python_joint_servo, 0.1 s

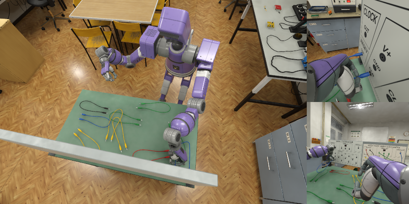R joints 25 38 52 120 99 -92 1, 373 -339 230, 22 63 -75, 88 19 43, 10, tips 18 30 107, 18 65 108, 6 43 74, -10 41 66. L joints 87 9 -26 59 1 -101 126, 711 223 115, 54 -19 -82, 19 -92 34, 0, tips 17 -36 107, 19 -54 109, 7 -43 75, -10 -41 66. Torso joints 431. Base. Camera 830 182 1018, -44 -23 -87, -39 92 -4
right.servo_j([0.433, 0.665, 0.911, 2.100, 1.730, -1.598, 0.018])
right.gripper.move(0.010)
right.move_thumb(0.018, 0.030, 0.107)
right.move_index(0.018, 0.065, 0.108)
right.move_middle(0.006, 0.043, 0.074)
right.move_ring(-0.010, 0.041, 0.066)
left.servo_j([1.526, 0.163, -0.454, 1.027, 0.013, -1.764, 2.191])
left.gripper.move(0.000)
left.move_thumb(0.017, -0.036, 0.107)
left.move_index(0.019, -0.054, 0.109)
left.move_middle(0.007, -0.043, 0.075)
left.move_ring(-0.010, -0.041, 0.066)
torso.move(0.431)
base.move(0.000, 0.000, 0.000)

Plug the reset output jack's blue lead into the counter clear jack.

right.gripper.move(0.009)
right.move_middle(0.007, 0.043, 0.074)
right.move_ring(-0.010, 0.040, 0.065)
left.servo_j([1.524, 0.163, -0.454, 1.028, 0.012, -1.762, 2.191])
left.move_thumb(0.018, -0.046, 0.101)
left.move_index(0.021, -0.043, 0.102)
left.move_middle(0.007, -0.043, 0.072)
left.move_ring(-0.010, -0.041, 0.063)
